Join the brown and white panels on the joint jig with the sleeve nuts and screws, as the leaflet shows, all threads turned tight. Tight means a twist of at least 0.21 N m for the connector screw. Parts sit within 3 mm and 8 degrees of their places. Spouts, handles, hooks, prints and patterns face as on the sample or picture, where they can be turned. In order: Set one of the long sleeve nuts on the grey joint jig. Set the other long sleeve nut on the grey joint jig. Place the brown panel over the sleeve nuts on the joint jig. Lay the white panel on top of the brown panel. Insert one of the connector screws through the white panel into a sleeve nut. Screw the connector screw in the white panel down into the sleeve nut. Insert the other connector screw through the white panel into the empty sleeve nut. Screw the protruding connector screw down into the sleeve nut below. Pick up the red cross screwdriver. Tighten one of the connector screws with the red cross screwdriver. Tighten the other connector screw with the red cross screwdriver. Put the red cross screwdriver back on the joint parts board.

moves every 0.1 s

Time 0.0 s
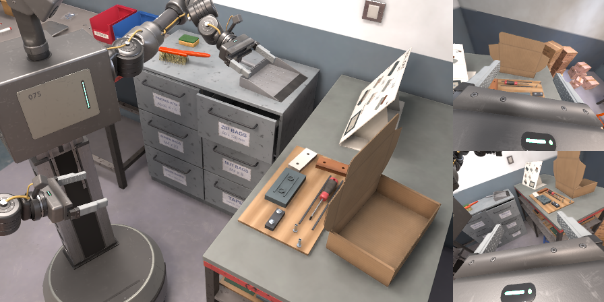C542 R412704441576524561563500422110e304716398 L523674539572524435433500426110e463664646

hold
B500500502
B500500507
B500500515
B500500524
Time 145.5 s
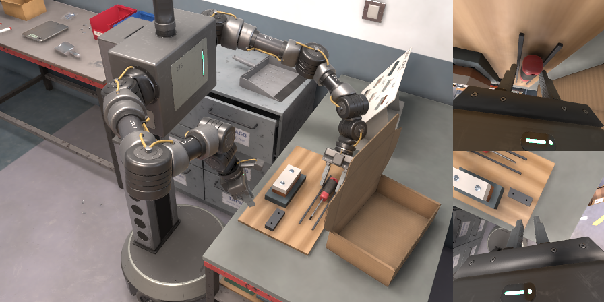C542 R514746468542591502508499400022e453666418 L583774508466577446584500446046e572699595

hold
L500500500500500500474
hold
hold
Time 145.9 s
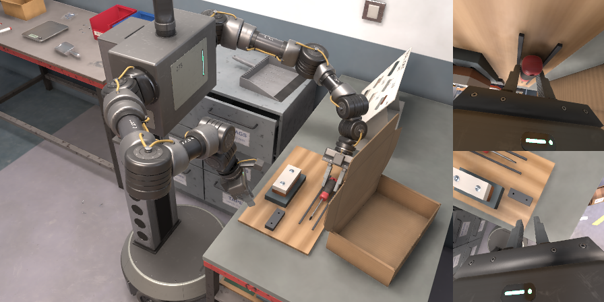C542 R514746468542591502507499400022e453666418 L583774508466577446584500446033e572699594

hold
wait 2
L499493500
L499485500500500498500
R499500500 L497475501501501493500e507480515
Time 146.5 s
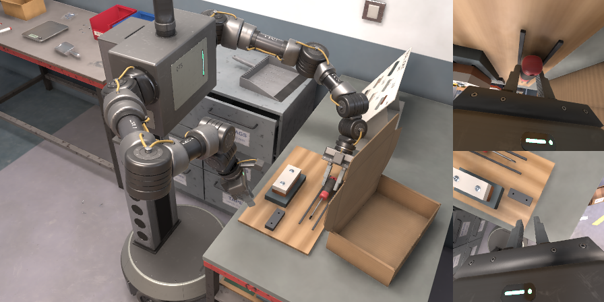C542 R514746468542591502507499400022e453666418 L583772508466577446584499446032e572698596

L494471503502502487500
L492467504503503482500
L491466505503503480500
L491465504504504479500
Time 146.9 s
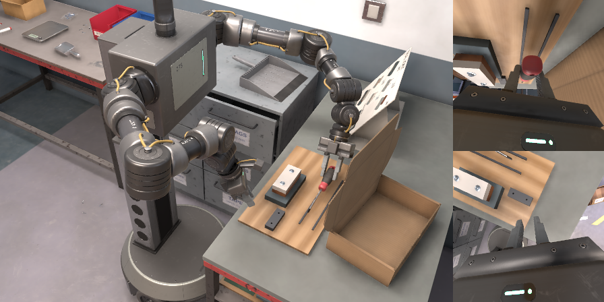C542 R514746468542591502507499400022e453666418 L581760509482584450581484444032e575688602

L491466504504505480500
L491466504504506480500
L491466504504506480500
L490466504504507480500
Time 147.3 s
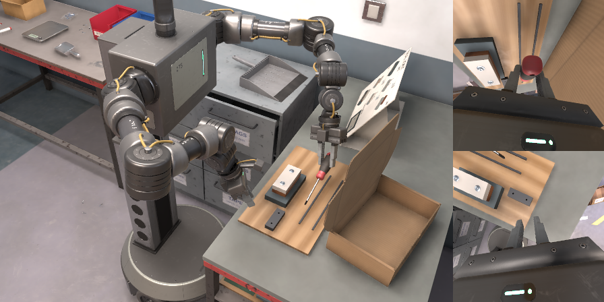C542 R514746468542591502507499400022e453666418 L578748511502589455570466437032e576676603

L490467504505507480500
L490470504505508480500e493464488
L490472504505509481500
L490474504505510482500
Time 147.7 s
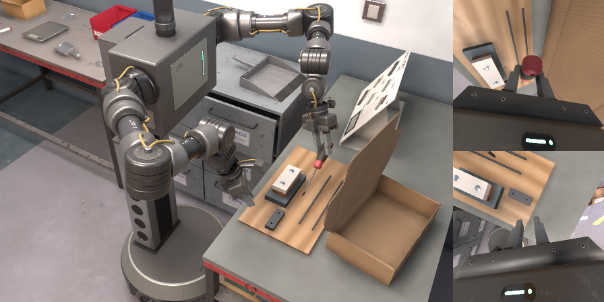C542 R514746468542591502507499400022e453666418 L574736512521589459552454428032e574663599

L490476504505510482500
L490478504506511482500
L490479503506511482500e485467483
L489481503506512483500e482463483
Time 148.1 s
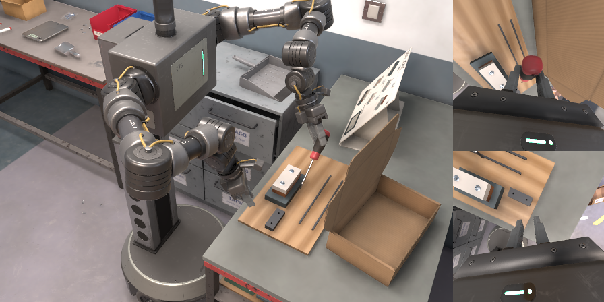C542 R514746468542591502507499400022e453666418 L570727514536585461530450419032e569653594

L489483503506512484500e481465484
L489485503507513484500e479466484
L489486504508513485500e478469483
L489488503508513485500e480474484
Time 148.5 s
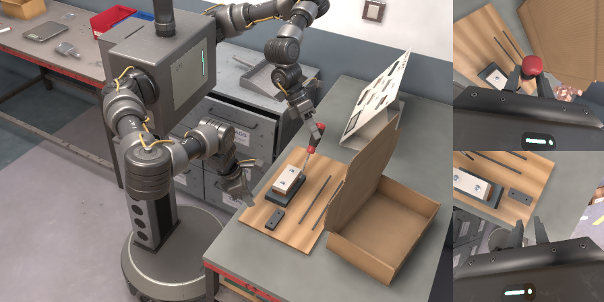C542 R514746468542591502507499400022e453666418 L566721515547579461505453412032e562639588

L488490503508514485500e479476485
L488492503508514486500e477475485
L488493503508515486500e478478486
L488495503509514487500
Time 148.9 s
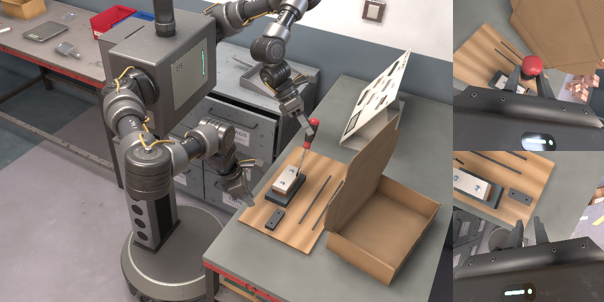C542 R514746468542591502507499400022e453666418 L562718516555574460480464409032e553630582

L487498503509515488500
L488500503509515489500
L488502503510516489500
L487504503510515489500
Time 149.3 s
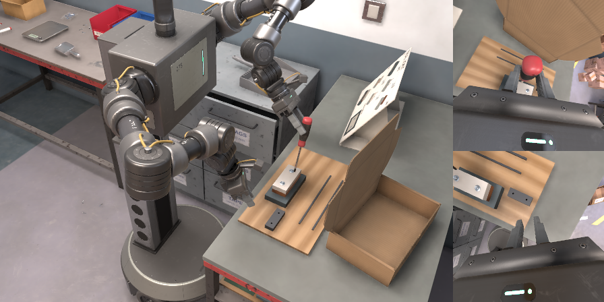C542 R514746468542591502507499400022e453666418 L557718517557570457458480411032e549628577

L487505503510515490500e484493486
L489506502509513492500e482490487
L492505502507510494500e486492491
L494504501505507496500e492497494
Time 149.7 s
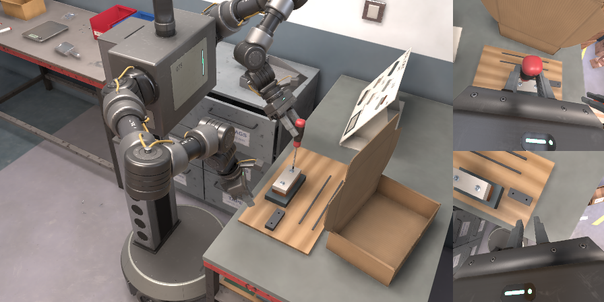C542 R514746468542591502507499400022e453666418 L553720518558568455442496419032e543625572

L496503501503505498500
hold
L499501501
hold
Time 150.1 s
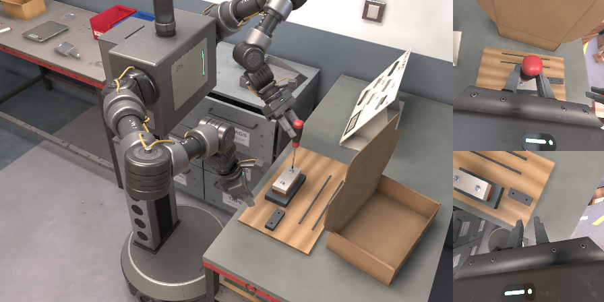C542 R514746468542591502507499400022e453666418 L552721518557569455438499422032e543625572

hold
L500500500
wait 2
L500500499
L499499497
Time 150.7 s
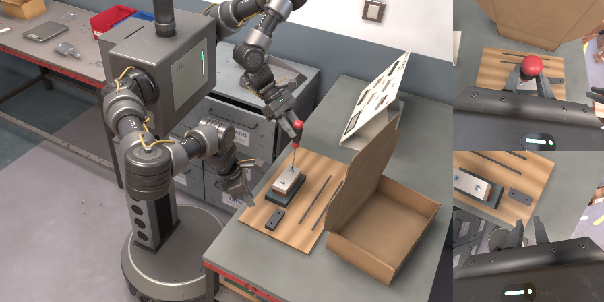C542 R514746468542591502507499400022e453666418 L552721518557569455438499421032e543626572

L499499497
L499500498
L500502500
L500504500
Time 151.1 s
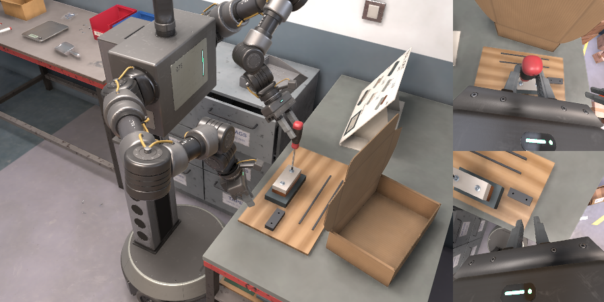C542 R514746468542591502507499400022e453666418 L552721517557569455438499421032e543626571

L500503500500500499500
hold
L500500500500500500500
hold
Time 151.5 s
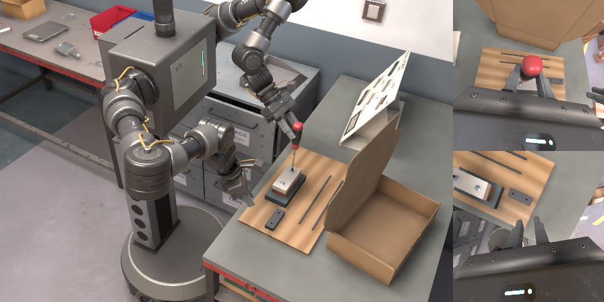C542 R514746468542591502507499400022e453666418 L552722517557568455438500421032e542627570

hold
hold
hold
hold
L500500501500501500500
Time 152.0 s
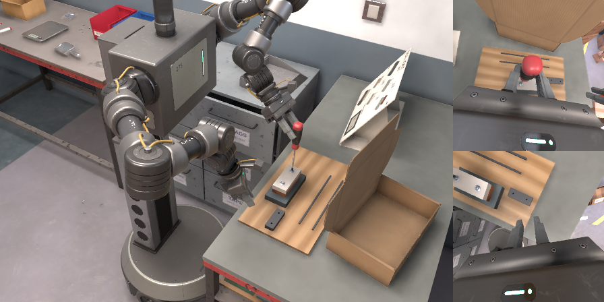C542 R514746468542591502507499400022e453666418 L552722517557569455438500421032e543627571

L500501501500508500500
L500501501500516500500
L500502501500521500500
L499503502500522500500
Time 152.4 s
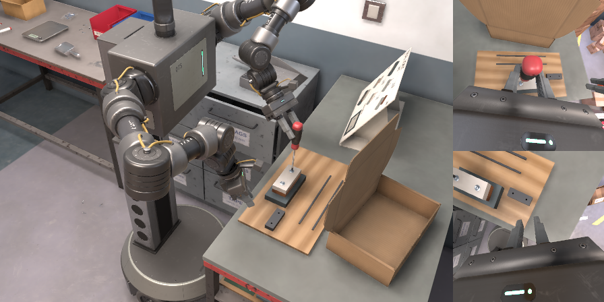C542 R514746468543590502507499400022e453666418 L551722517549568446426500433032e552630580

L499503500501522500500
L498503500501522500500
L500503500501522501500
L499503500501523501500
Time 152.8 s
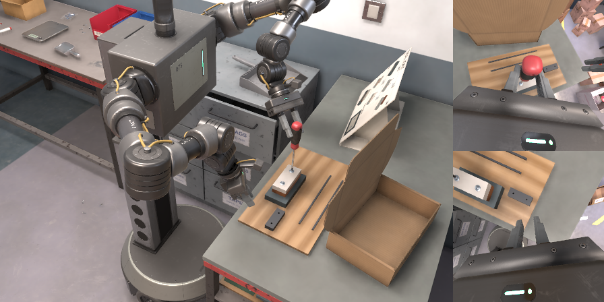C542 R514746468543590502507499400022e453666418 L551722517533568435410501456032e566640599

L500503500501523501500
L500503500501523501500
L500503500501523501500
L498503500501522500500
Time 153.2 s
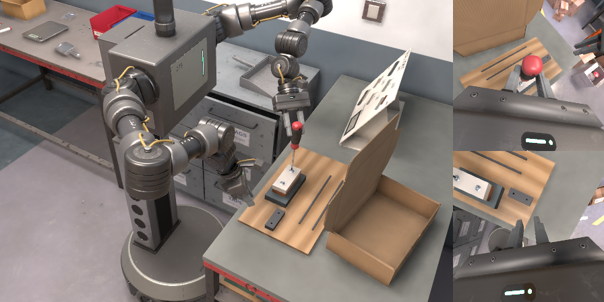C542 R514746468542591502507499400022e453666418 L551722517512569428401500483032e574653617

L499503502500523500500
L499503502500523500500
L500504501501522501500
L499503501501522500500
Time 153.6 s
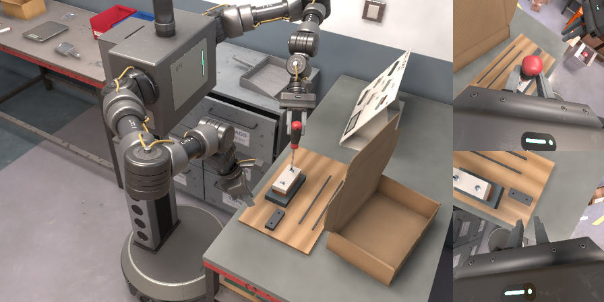C542 R514746468542591502507499400022e453666418 L551722517491568427401500512032e575660626

L499504501501522500500
L499504501501522500500
L499504500502522500500
L499504500502523500500
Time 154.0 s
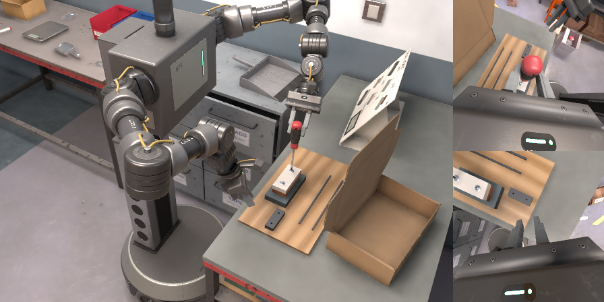C542 R514746468542590502507499400022e453666418 L550722518471568433408500540032e576662626

L499504502501523500500
L499505503501522500500
L499504503501522500500
L500504502502522500500
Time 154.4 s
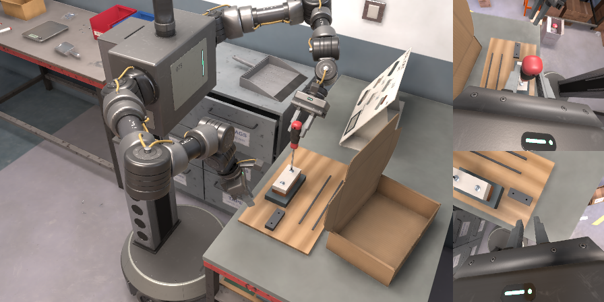C542 R514746468542591502507499400022e453666418 L550722518453568443423501564032e576661621

L500504502502522500500
L500504501503522500500
L498504502502522499500
L498504502502521499500
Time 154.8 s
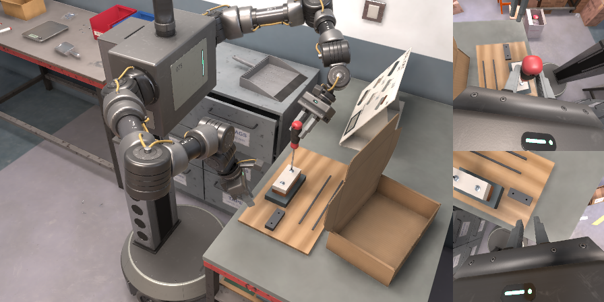C542 R514746468542591502507499400022e453666418 L550722518439568459445501583032e575658611

L498504502502514499500
hold
hold
L501504502502501501500
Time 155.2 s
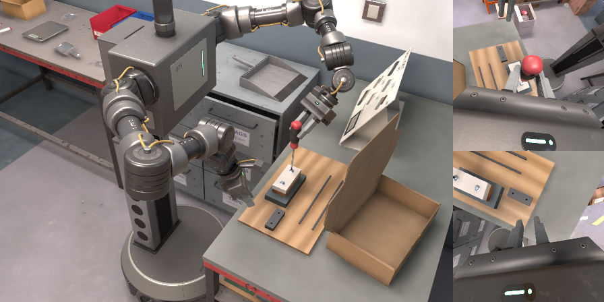C542 R514746468542590502507499400022e453666418 L550722518435569467455502589032e573656605

hold
hold
L498503500502500500500
L498503500
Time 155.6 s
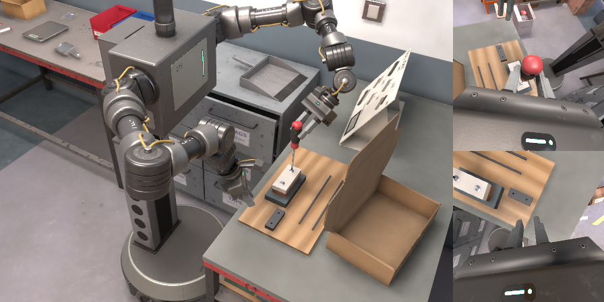C542 R514746468542591502507499400022e453666418 L551722519435569468456501590032e573656604

hold
L499502501501498501500
L499502501501494501500
L498502500501492500500
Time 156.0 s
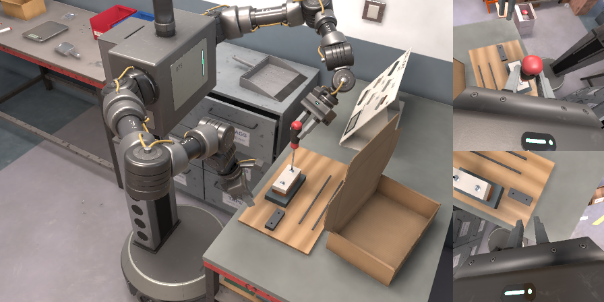C542 R514746468542591502507499400022e453666418 L551722519436569466453501588032e573656606

hold
hold
L499502501501500501500
hold
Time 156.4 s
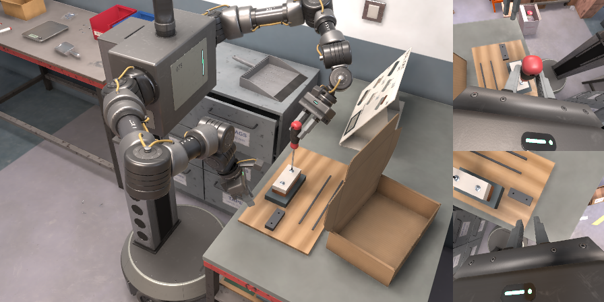C542 R514746468542591502507499400022e453666418 L550723519438569463449501586032e574657608

L499502501501501501500
L500502501501507501500
L500503502501513501500
L499503502501517500500
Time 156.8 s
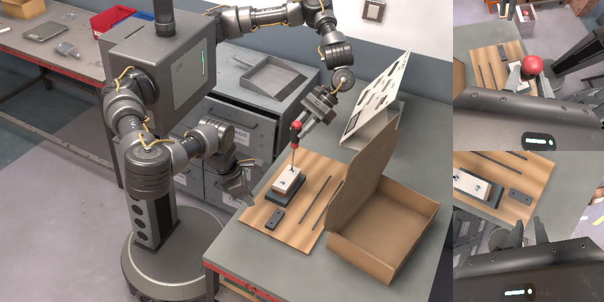C542 R514746468542591502507499400022e453666418 L551722519436568465454501589032e573656605

L499503500502518500500
L499503501502519500500
L499503501502518500500
L499503502501518500500
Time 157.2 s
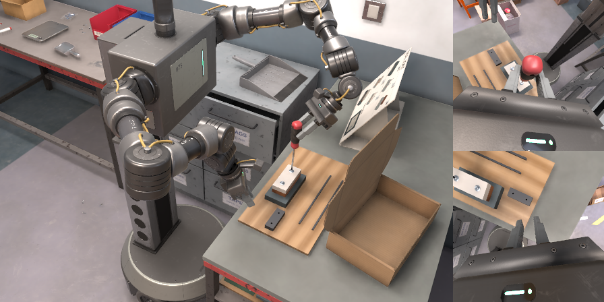C542 R514746468542591502507499400022e453666418 L551722519429569483478501598032e569652592

L500503503501518500500
L500503503501519500500
L500503501502518500500
L500503501502512500500
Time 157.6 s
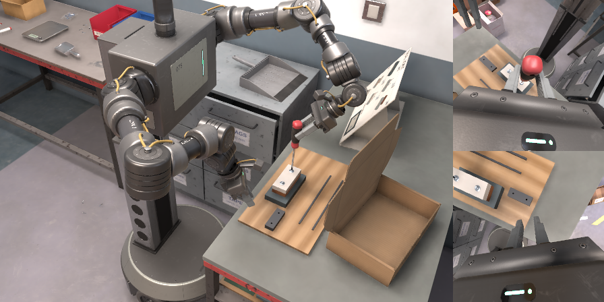C542 R514746468542591502507499400022e453666418 L551722519427568500502502600032e562649580

hold
hold
hold
L498502501502495499500
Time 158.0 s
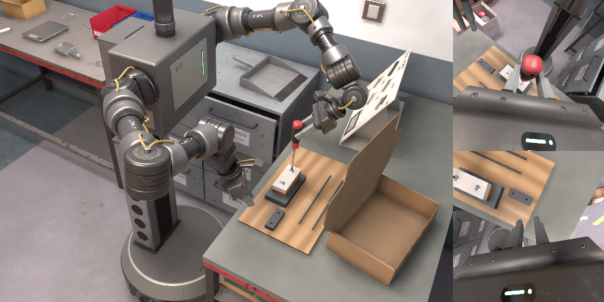C542 R514746468542591502507499400022e453666418 L551722520427568503506503600032e561649577

L498502499503492499500
L498502499503492499500
hold
hold
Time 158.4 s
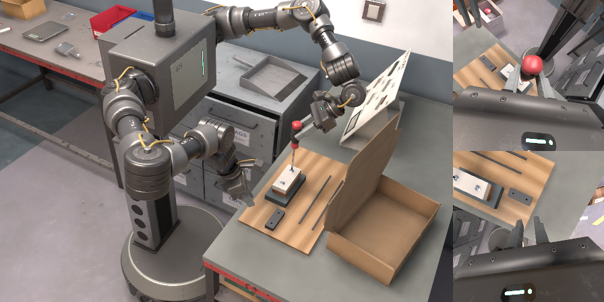C542 R514746468542591502507499400022e453666418 L551722519428569498498501600032e563649581

hold
L499502501
L499499501
L499493502501499500500
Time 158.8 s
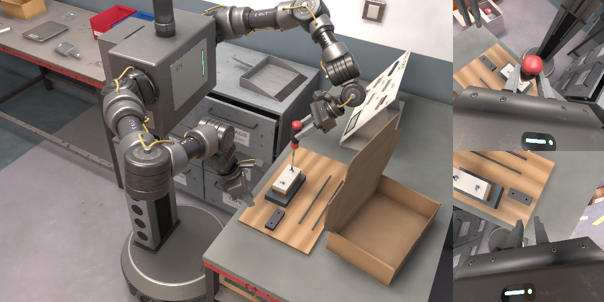C542 R514746468542591502507499400022e453666418 L551722519428569498498501600032e563649581

L499488502501495500500
L499487501500489500500
L498491498500484500500
L498495498500481500500
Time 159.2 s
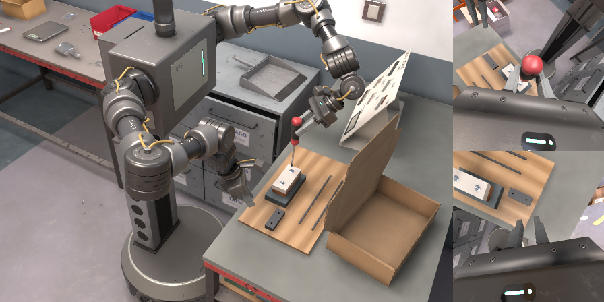C542 R514746468542591502507499400022e453666418 L550719519429569490486500599032e566648588

L498498497500479500500
L499499497500479500500
L498500497500479500500
L498499499499479500500
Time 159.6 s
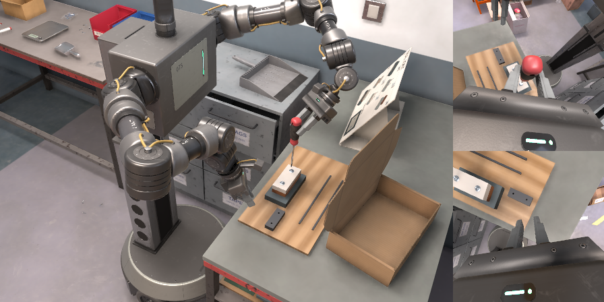C542 R514746468542591502507499400022e453666418 L550718518433570474463500593032e571652602

L498499499499479500500
L500499499499479500500
L500499498500479500500
L500499498500479500500
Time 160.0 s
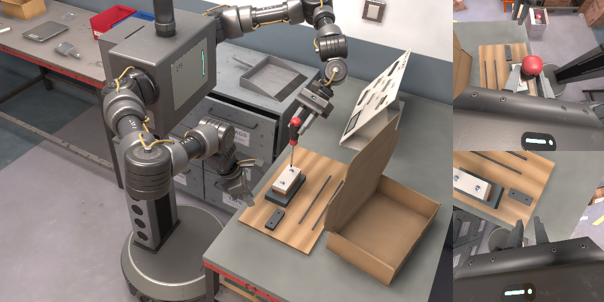C542 R514746468542591502507499400022e453666418 L549718517445570454436501577032e575657614

L499499498500479500500
L499499500499479500500
L500499500499479500500
L500499500499479500500
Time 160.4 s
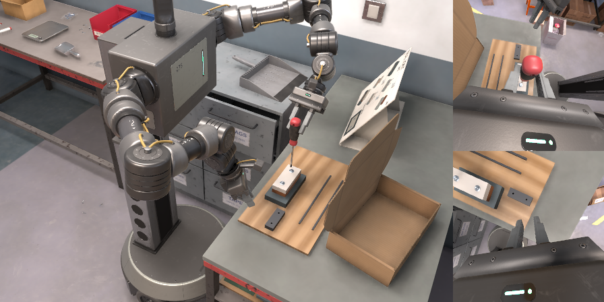C542 R514746468542591502507499400022e453666418 L549718517460569440417501556032e576660622

L500500500500479500500
L500499500500479500500
L500499500500479500500
L501499500500479500500
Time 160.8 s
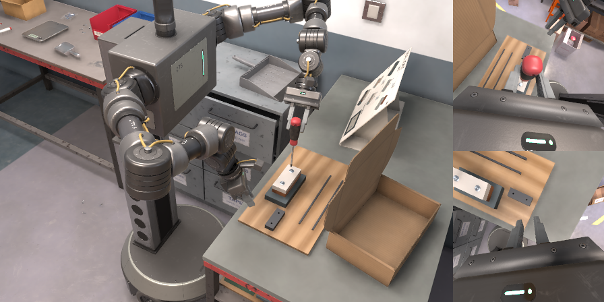C542 R514746468542591502507499400022e453666418 L549718517478569431405501531032e576660626

L501500500500479500500
L501500501500479500500
L499499501500479499500
L499499501500479499500
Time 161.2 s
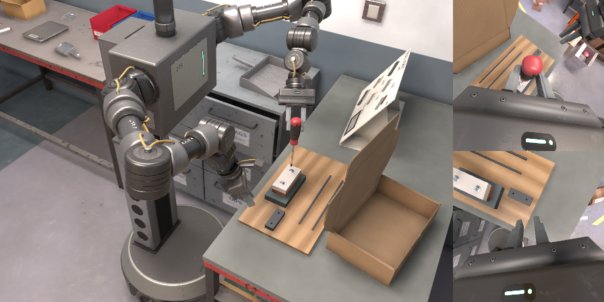C542 R514746468542591502507499400022e453666418 L550718517498569428400501504032e575658623

L501500501500482500500
L501501501500485500500
L501503502500490500500
L500507502500494500500
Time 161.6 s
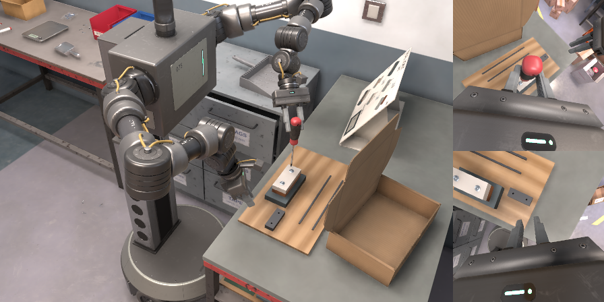C542 R514746468542591502507499400022e453666418 L550718517513569429401502484032e574653617

L500508501
L500506500e499499496
Le499497497
L500501500
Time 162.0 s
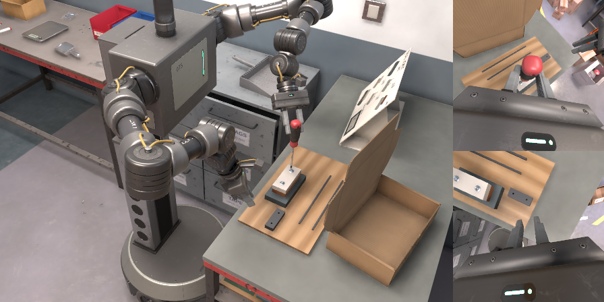C542 R514746468542591502507499400022e453666418 L550721517514569429402501482032e574653616

hold
hold
hold
hold
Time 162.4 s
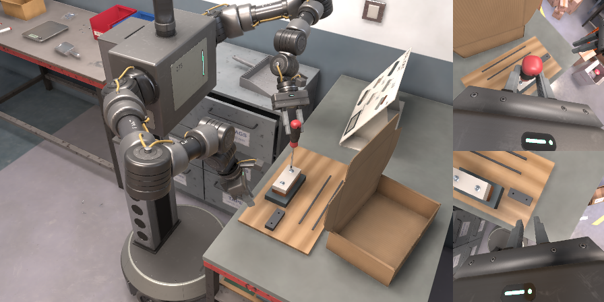C542 R514746468542591502507499400022e453666418 L550721518514569429402501482032e574653616

hold
L500500499
L501500498
L502501498
L501502499
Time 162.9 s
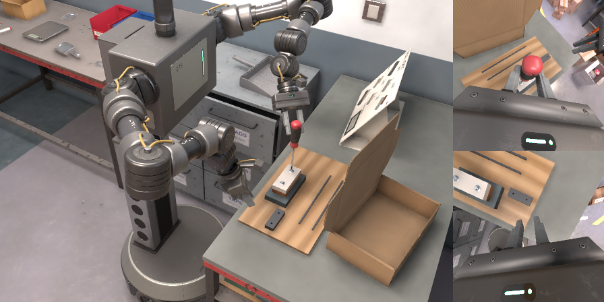C542 R514746468542591502507499400022e453666418 L550721517514569429402501482032e574654616

L501503500
L500503500
L500502500
hold
